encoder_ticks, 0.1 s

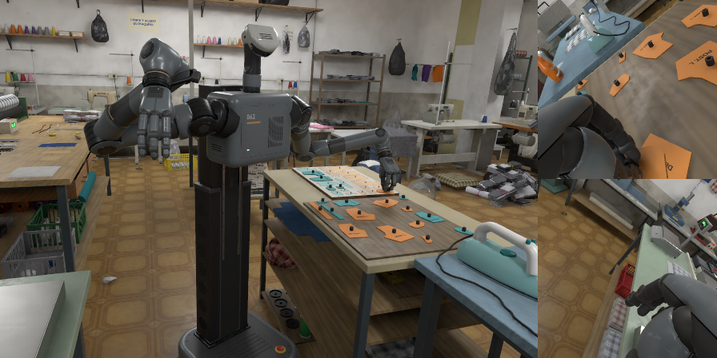R joints -37 69 73 139 77 -103 49, 331 -490 399, 0 0 -100, 82 -57 0, 96, tips 17 -13 122, 29 106 123, 6 107 125, -18 107 121. L joints -28 37 52 103 81 -89 -57, 262 614 82, 0 -1 -100, -91 42 -1, 3, tips 17 -36 123, 24 -55 125, 6 -56 125, -13 -42 57. Torso joints 710. Base. Camera 1131 -904 583, -70 65 -28, 67 74 4
1625,2834,2880,3627,2920,881,2606,96,17,-13,122,29,106,123,6,107,125,-18,107,121,1724,2467,2640,3217,2966,1031,1395,3,17,-36,123,24,-55,125,6,-56,125,-13,-42,57,710,0,0,2048

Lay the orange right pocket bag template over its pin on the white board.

1625,2834,2880,3627,2920,881,2606,96,17,-13,122,29,106,124,6,107,125,-18,107,121,1724,2496,2682,3125,2964,1037,1376,0,18,-45,121,24,-51,123,6,-51,123,-13,-42,56,710,0,0,2048
